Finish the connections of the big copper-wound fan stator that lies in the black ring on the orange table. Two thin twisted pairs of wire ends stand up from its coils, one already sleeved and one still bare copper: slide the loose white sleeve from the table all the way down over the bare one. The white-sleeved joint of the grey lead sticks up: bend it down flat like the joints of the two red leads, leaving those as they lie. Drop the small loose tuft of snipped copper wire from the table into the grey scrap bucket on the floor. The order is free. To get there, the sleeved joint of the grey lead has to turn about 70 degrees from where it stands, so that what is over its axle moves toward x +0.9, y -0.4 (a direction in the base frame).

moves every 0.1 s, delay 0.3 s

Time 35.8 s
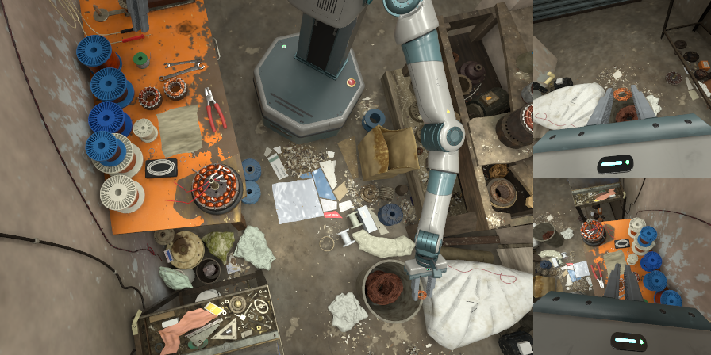C577 R418692394490583446402502520010e390679495 L637828216514568428402500481042e635753344

R500526501e500528499 L500525501e497527499
R500527501e500528499 L500526501e496528499
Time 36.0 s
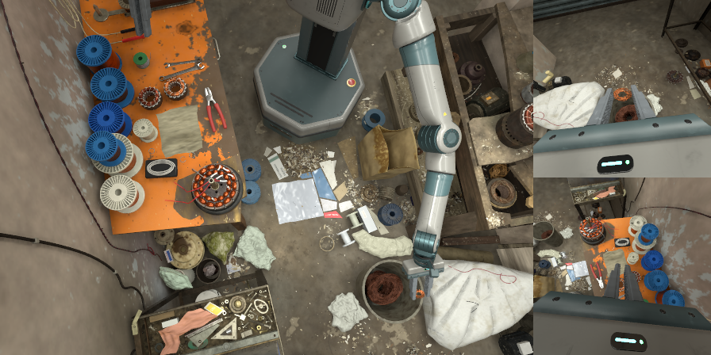C577 R418697394490583446402502520010e390684495 L637833216514568428402500481042e635758344

R500525501e500528498 L500524501e498527499
R500526502e500528499 L500525501e498528499
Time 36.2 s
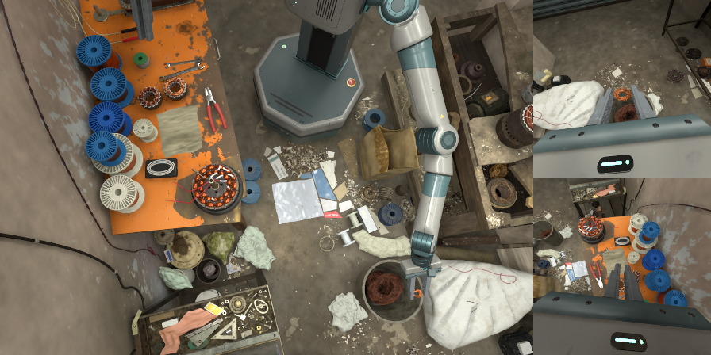C577 R418701394490583446402502520010e390688495 L637837216514568428402500481042e635762344

R500527502e500529499 L500526501e498528499
R500528501e500529499 L500527501e497529499
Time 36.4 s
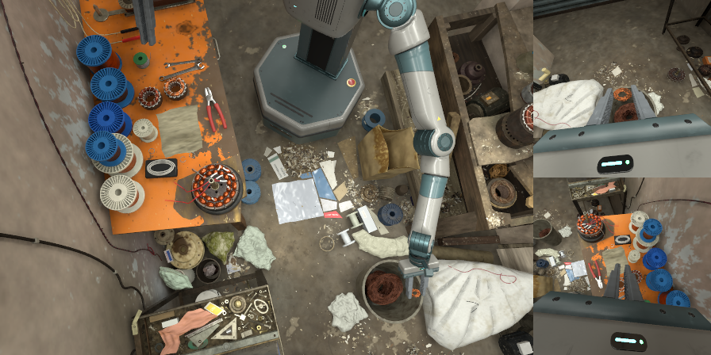C577 R418705394490583446402502520010e390693495 L637841216514568428402500481042e635767344

R500528501e500529499 L500527501e497529499
R500527501e500529498 L499526501e497529500
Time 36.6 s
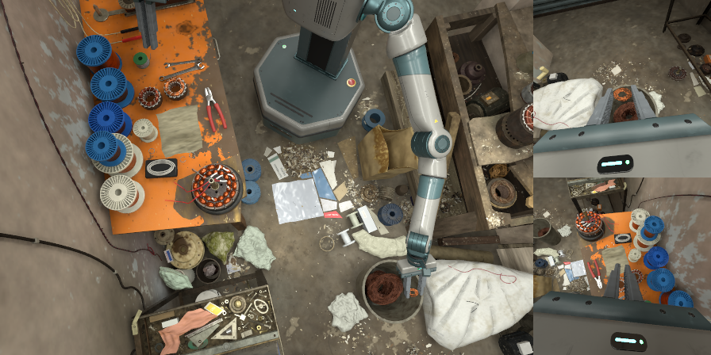C577 R418710394490583446402502520010e390698495 L637847216514568428402500481042e635771344

R500527501e500529499 L499526501e497529500
R500528501e500529499 L500526501e497529499
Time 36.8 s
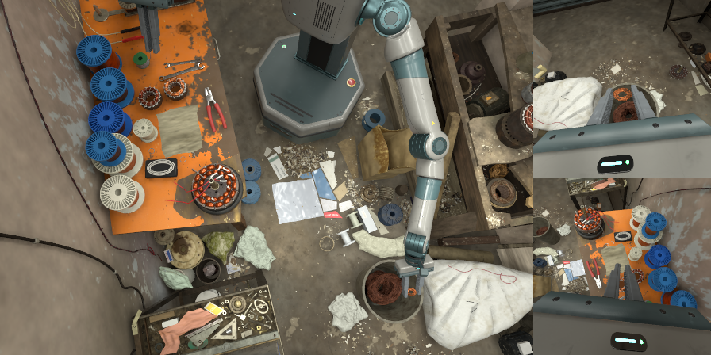C577 R418715394490583446402502520010e390703495 L637852216514568428402500481042e635776344

R500527501e500529499 L500526501e498528499
R500528501e500530499 L500527501e498529499
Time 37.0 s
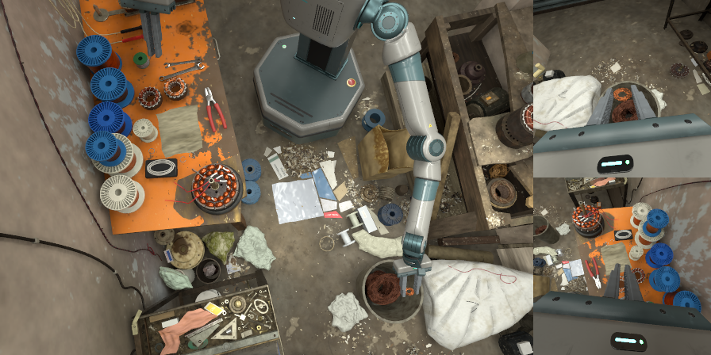C577 R418719394490583446402502520010e390707495 L637855216514568428402500481042e635781344

R500528502e500530499 L500527501e497529499
R500528501e500530499 L500527501e497529500
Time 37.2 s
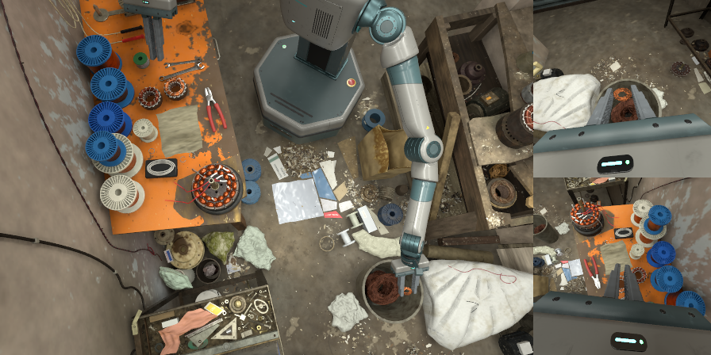C577 R418724394490583446402502520010e390712495 L637860216514568428402500481042e635786344

R500527501e500529499 L500526501e498529500
R500526501e500528498 L500525501e499528500
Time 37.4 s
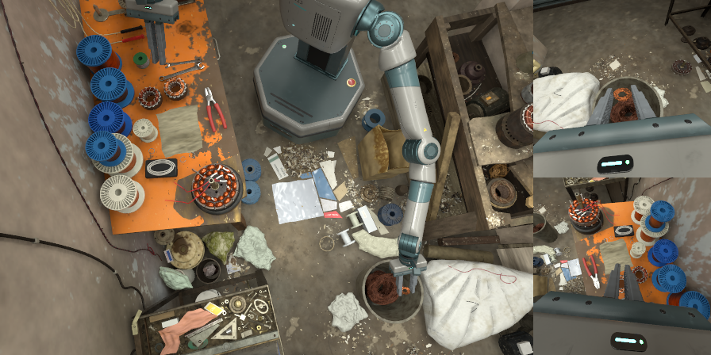C577 R418730394490583446402502520010e390717495 L637866216514568428402500481042e635791344

R500524501e500527498 L500523501e501527500
R500519501e501524498 L500519501e503524500
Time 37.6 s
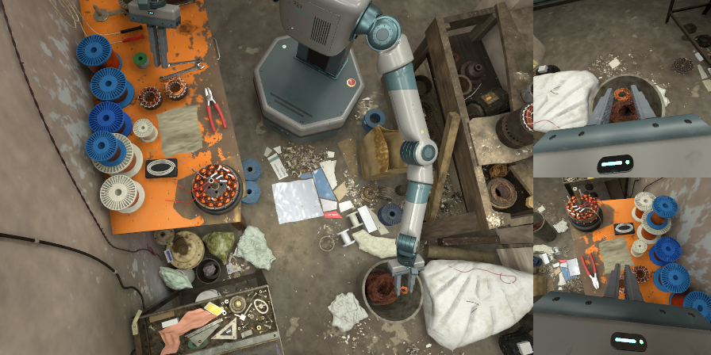C577 R418734394490583446402502520010e390722495 L637870216514568428402500481042e635796344

R500514501e500518498 L500513501e502519500
R500509502e500511498 L500507501e500512500
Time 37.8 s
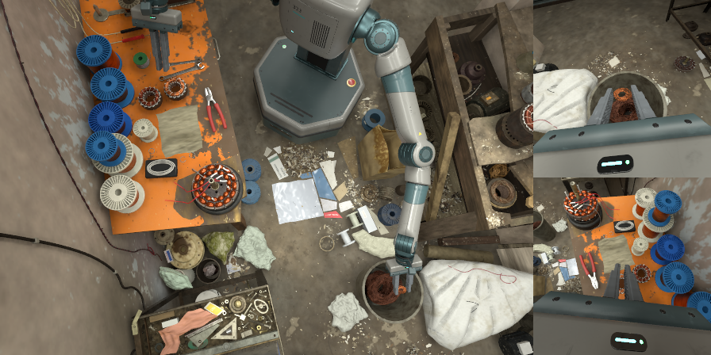C577 R418739394490583446402502520010e390727495 L637876216514568428402500481042e635801344

hold
hold
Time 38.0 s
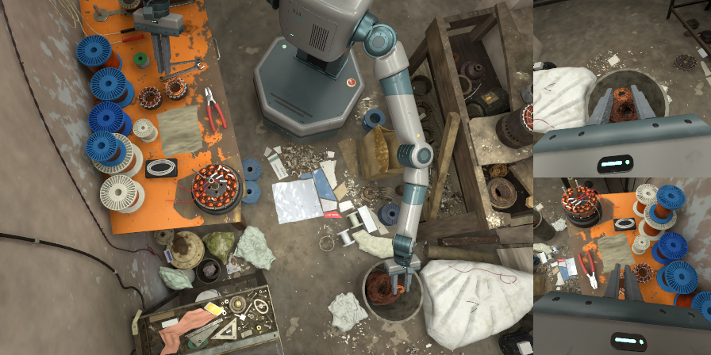C577 R418743394490583446402502520010e390731495 L637880216514568428402500481042e635805344

R500500501
hold
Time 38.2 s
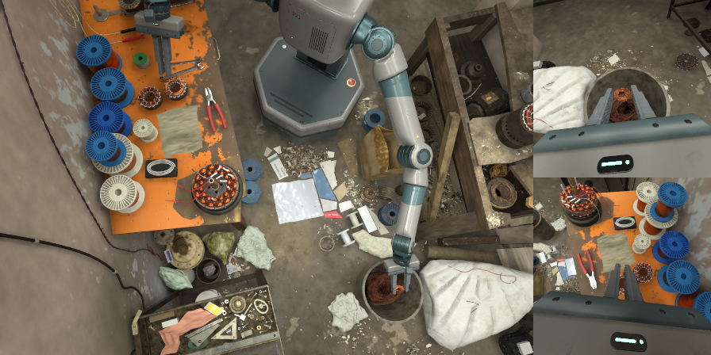C577 R418745394490583446402502520010e391733494 L637881216514568428402500481042e636807344

hold
R500500501
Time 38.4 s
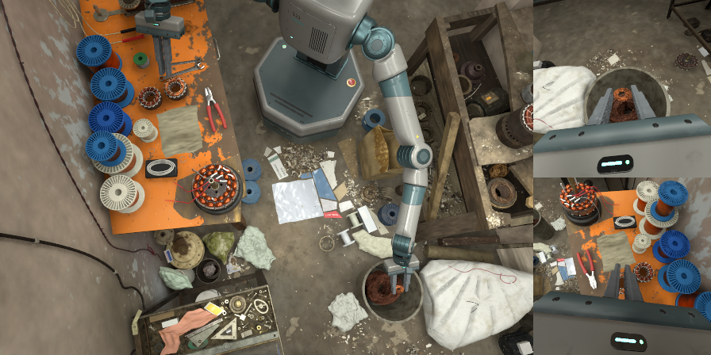C577 R418746394490583446402501520010e390734495 L637882216514568428402500481042e636808344

L500499501500500500535
hold
hold
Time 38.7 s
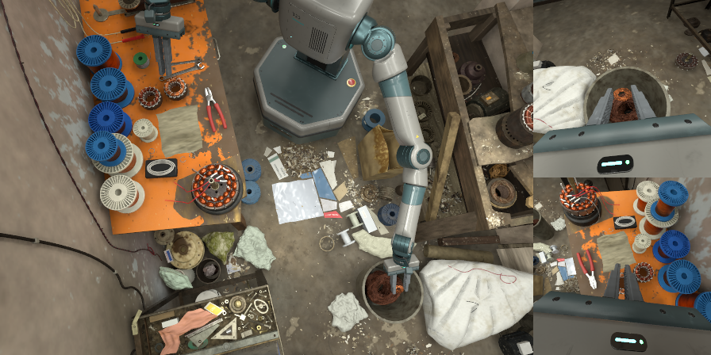C577 R418746394490583446402502520010e390734494 L637882216514568428402500481042e636808344

hold
L499496502
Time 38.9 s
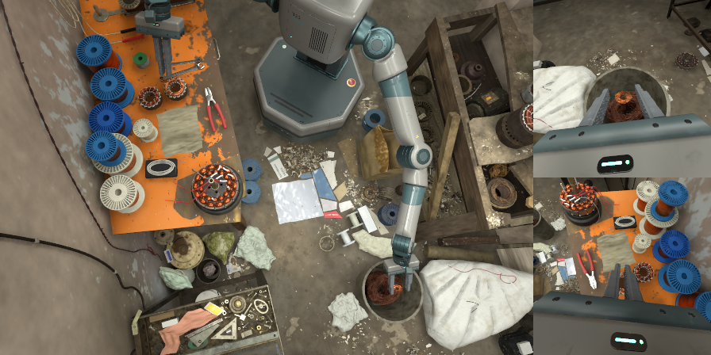C577 R418746394490583446402502520010e390734494 L637882216514568428402500481060e636808344

L499491503
L499483507
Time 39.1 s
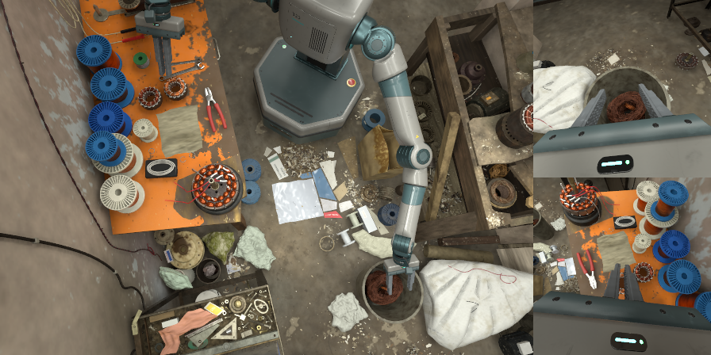C577 R418746394490583446402502520010e390734494 L637882216514568428402500481077e636808344

L499472511
L498463515
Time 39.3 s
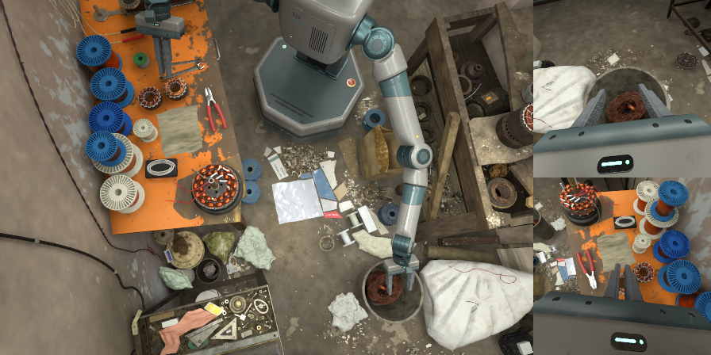C577 R418746394490583446402502520010e390734494 L637882216514568428402500481077e636808344

L496457516
L496459516
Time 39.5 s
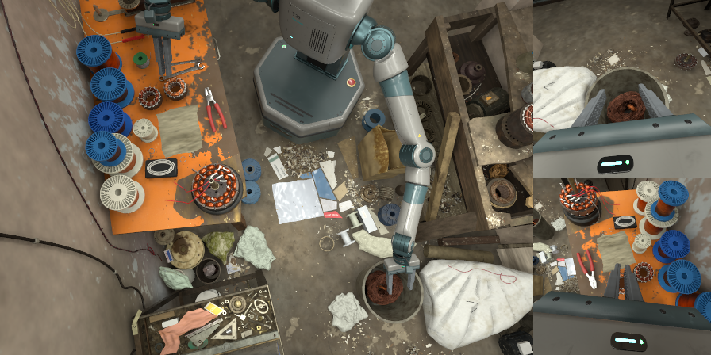C577 R418746394490583446402502520010e390734495 L637879217514568428402500481077e639807345

L497465513
L498475510
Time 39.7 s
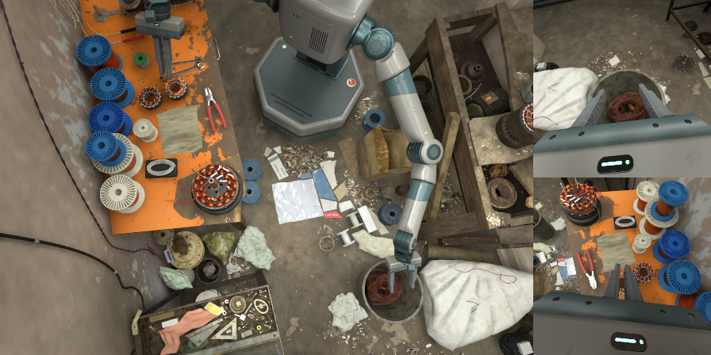C577 R418746394490583446402502520010e390734494 L637873219514568428402501481077e645805347

L499485506
hold
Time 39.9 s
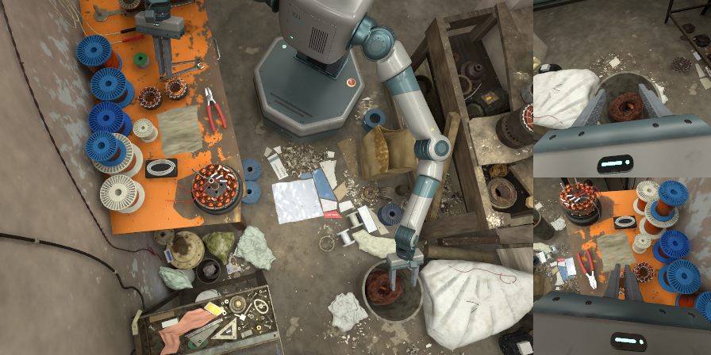C577 R418746394490583446402502520010e390734495 L636866222514568428402500481077e651801349

hold
hold
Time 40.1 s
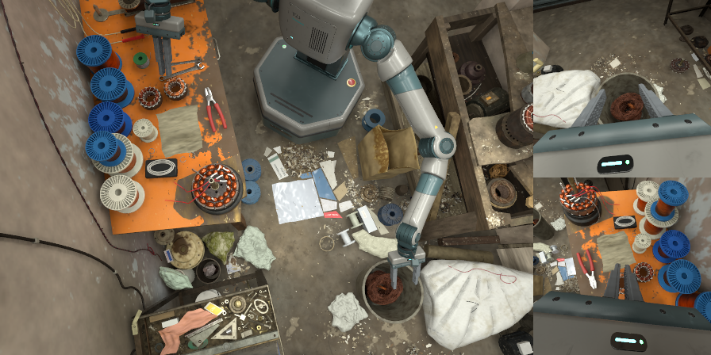C577 R418746394490583446402502520010e390734495 L636862224514568428402500481077e654799350

hold
hold
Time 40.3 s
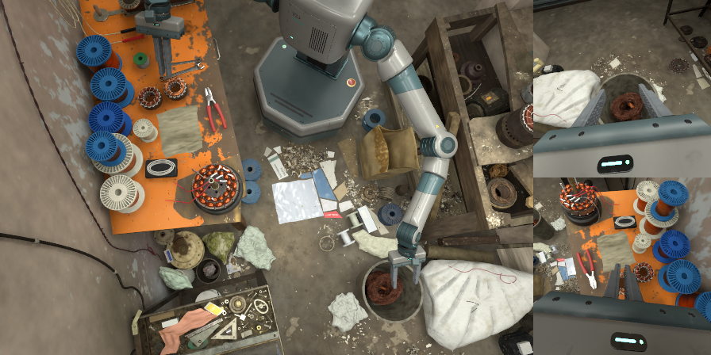C577 R418746394490583446402502520010e390734494 L636861224514568428402500481077e655798351

hold
hold
L499498501
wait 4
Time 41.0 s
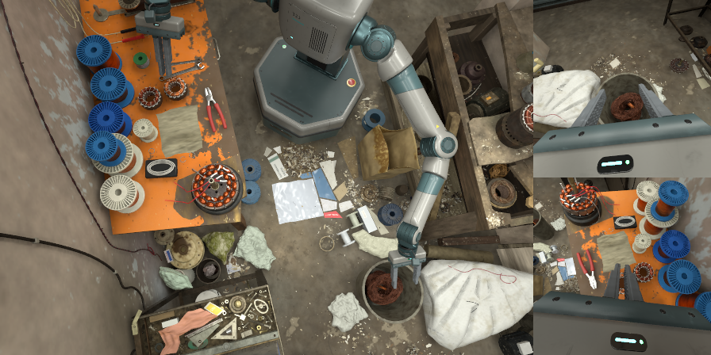C577 R418746394490583446402502520010e390734494 L636861224514568428402500481077e655798351

hold
hold
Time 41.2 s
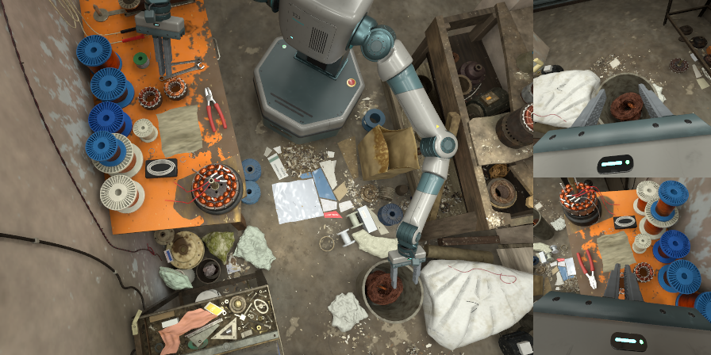C577 R418746394490583446402502520010e390734494 L635861224514568428402500481077e655798351

hold
hold
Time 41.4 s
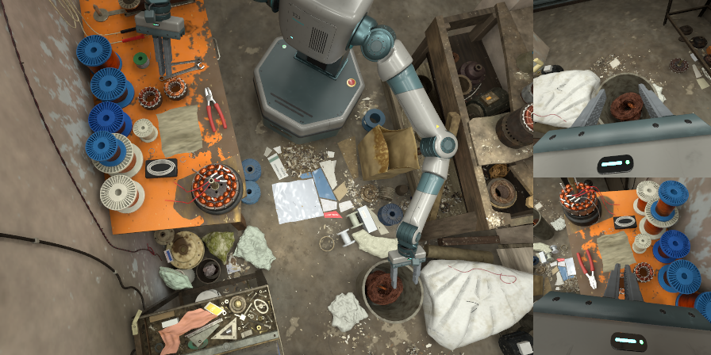C577 R418746394490583446402502520010e390734494 L635861224514568428402500481077e655798351

hold
hold
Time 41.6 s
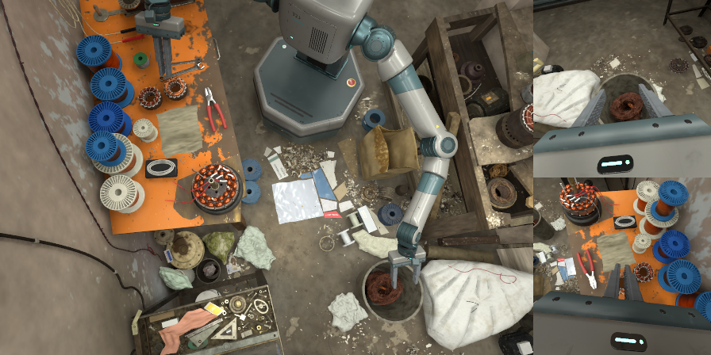C577 R418746394490583446402502520010e390734494 L635861224514568428402500481077e655798351

hold
hold
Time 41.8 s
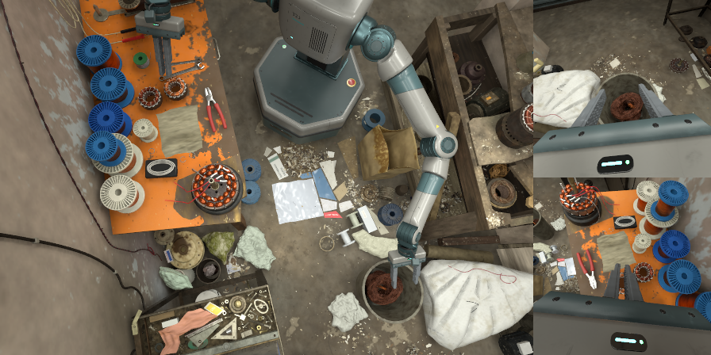C577 R418746394490583446402502520010e390734495 L635861224514568428402500481077e655798351

done
